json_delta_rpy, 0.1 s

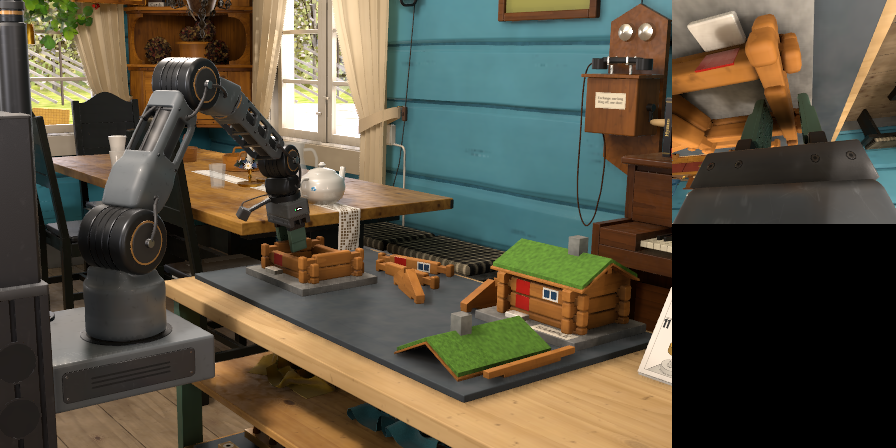R 524 183 76, 18 -1 -98, 1 100 0, 34. Base. Camera -503 -1430 487, 57 80 -19, 82 -58 0

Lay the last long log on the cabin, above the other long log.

{"arm": {"position": {"x": 0.1, "y": 0.2, "z": 7.6}}}
